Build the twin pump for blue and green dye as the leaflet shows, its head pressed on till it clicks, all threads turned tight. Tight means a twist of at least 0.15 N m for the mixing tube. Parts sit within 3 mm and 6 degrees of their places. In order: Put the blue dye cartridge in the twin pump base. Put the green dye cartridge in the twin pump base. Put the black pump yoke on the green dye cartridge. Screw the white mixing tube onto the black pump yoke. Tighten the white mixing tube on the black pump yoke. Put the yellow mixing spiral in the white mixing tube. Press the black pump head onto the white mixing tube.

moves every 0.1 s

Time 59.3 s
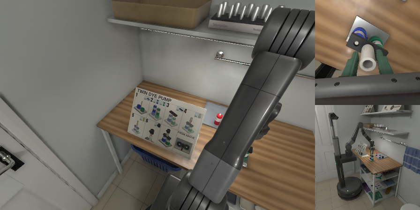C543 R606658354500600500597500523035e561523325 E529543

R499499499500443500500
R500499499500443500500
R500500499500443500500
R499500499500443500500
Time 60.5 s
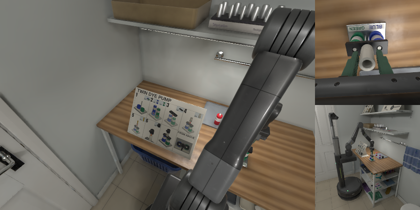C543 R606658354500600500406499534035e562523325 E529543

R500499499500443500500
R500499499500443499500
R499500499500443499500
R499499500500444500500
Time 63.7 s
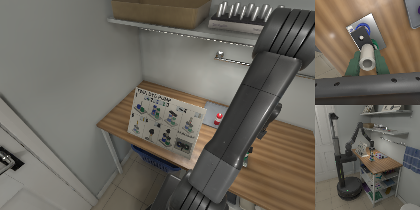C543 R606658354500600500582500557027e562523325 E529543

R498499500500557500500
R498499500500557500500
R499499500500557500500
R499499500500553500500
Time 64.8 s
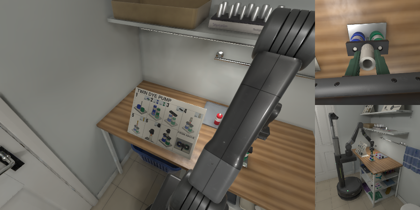C543 R606658354500600500591500458027e562523325 E529543

hold
hold
R499500499500496500500
R499500499500476500500
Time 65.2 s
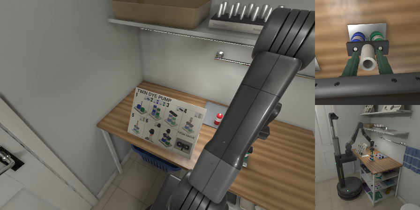C543 R606658354500600500591500459035e562523325 E529543

R499499499500455500500
R499499499500445500500
R499499499500444500500
R499499499500443500500
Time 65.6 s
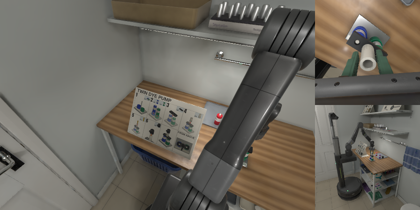C543 R606658354500600500594500533035e562523325 E529543

R499499500500443500500
R500500500500443500500
R500500499500443500500
R499499499500444500500
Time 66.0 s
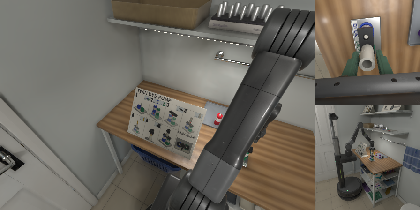C543 R606658354500600500537500593035e562523325 E529543

R499499499500444500500
R499499499500443500500
R499499499500443500500
R499499499500443500500
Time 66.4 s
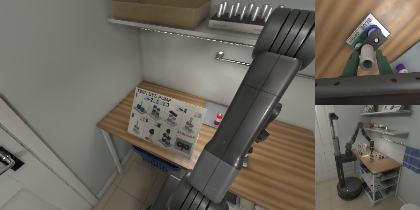C543 R606658354500600500464500593035e562523325 E529543

R499500499500443500500
R499500500500443500500
R499499500500443500500
R500499499500443500500
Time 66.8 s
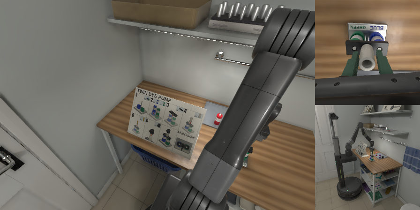C543 R605658354500600500403500524035e562523325 E529543

R500499499500444500500
R499500499500444499500
R499499499500443499500
R499499499500443500500
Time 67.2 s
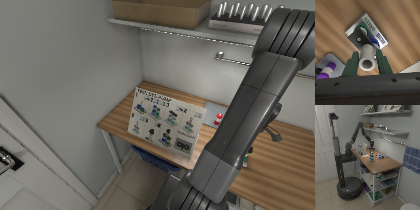C543 R606658354500600500418500442035e562523325 E529543

R499499500500443500500
R499500500500443500500
R499499499500447500478
R499499499500467500500
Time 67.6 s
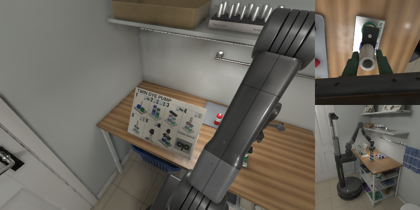C543 R606658354500600500488500401035e562523325 E529543

hold
hold
R500500499500504500500
R500500499500524500500
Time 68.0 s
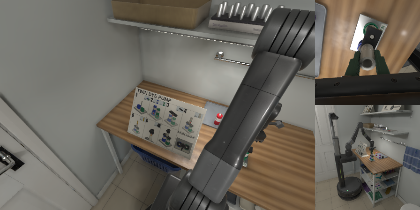C543 R606658354500600500496500400027e562523325 E529543

R499500499500545500500
R499500499500555500500
R499500499500557500500
R499500499500557500500
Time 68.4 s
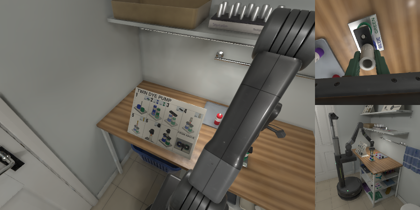C543 R606658354500600500429500430027e562523325 E529543

R499500499500556500500
R499500499500556500500
R499500499500557500500
R499500499500557500500
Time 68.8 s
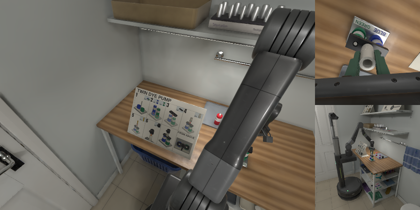C543 R606658354500600500400500507027e562523325 E529543

R499500499500557500500
R499500499500557500500
R499500499500557500500
R498500499500557500500
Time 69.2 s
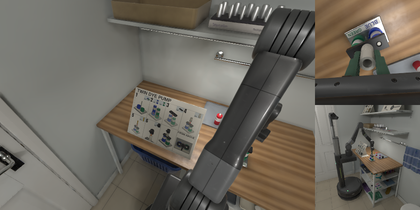C543 R606658354500600500440500580027e562523325 E529543

R498500499500557500500
R498500499500557500500
R498500499500557500500
R498500499500557500500
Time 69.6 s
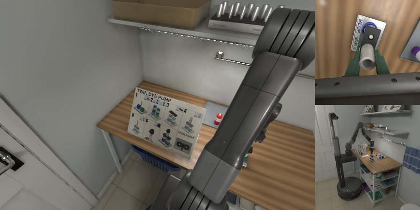C543 R606658354500600500521500598027e562523325 E529543

R498500500500556500500
R498500500500556500500
R498500500500557500500
R498500500500557500500
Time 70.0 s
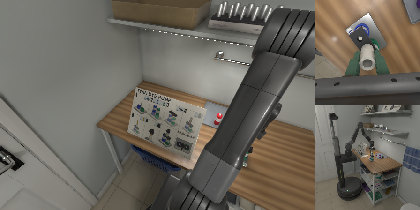C543 R606658354500600500588500548027e562523325 E529543

R498500500500557500500
R499500500500557500500
R499500500500553500500
R499500500500533500500
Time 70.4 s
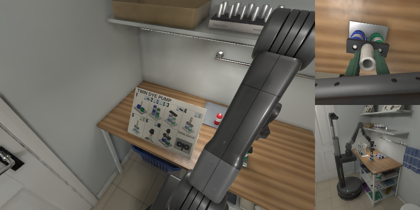C543 R606658354500600500595500468027e562523325 E529543

R499500500500512500500
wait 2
R499500500500500500510
R499500500500500500508
hold
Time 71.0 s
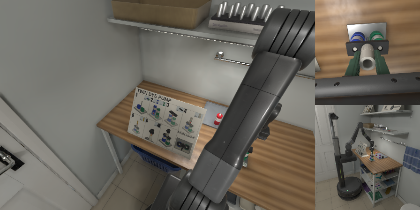C543 R606658354500600500591500458027e562523325 E529543

hold
hold
hold
R499499499500496500500
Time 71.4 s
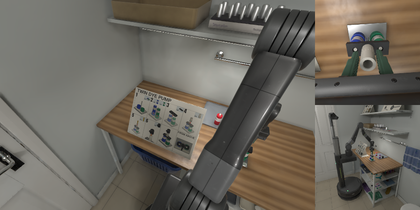C543 R606659354500600500591500458035e562523325 E529543

R499499499500476500500
R499499499500455500500
R499499499500445500500
R499499500501443500500
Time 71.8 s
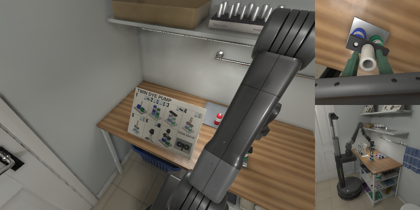C543 R606659354500600500599500512035e562523325 E529543

R500499500501443500500
R500499499500443500500
R499500499500443500500
R499500499500444500500
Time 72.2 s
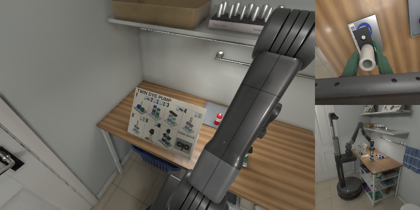C543 R606659354500600500556500583035e562523325 E529543

R499499499500444500500
R499499499500443500500
R499499499500443500500
R499500499500443500500
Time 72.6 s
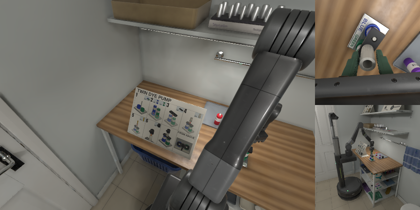C543 R606658354500600500485500599035e562523325 E529543

R499499500500443500500
R499499500500443500500
R500499499500443499500
R500500499500443499500
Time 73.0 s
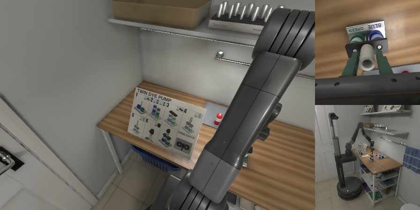C543 R606658354500600500410500544035e562523325 E529543

R499500499500444500500
R499499499500444500500
R499499499500443500500
R499499499500443500500
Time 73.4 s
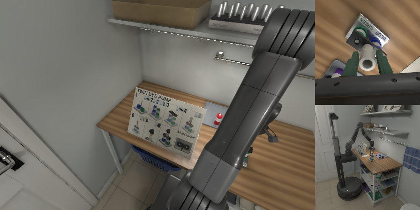C543 R606658354500600500408500461035e562523325 E529543

R499499500500443500500
R499499500500443500500
R499500499500443500500
R499500499500447500478
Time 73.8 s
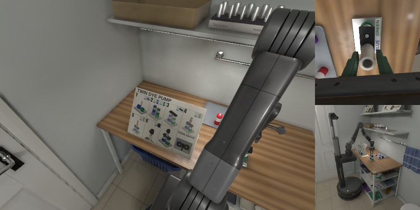C543 R606658354500600500459500409035e562523325 E529543

R500499499500467500500
hold
hold
R499499500500504500500
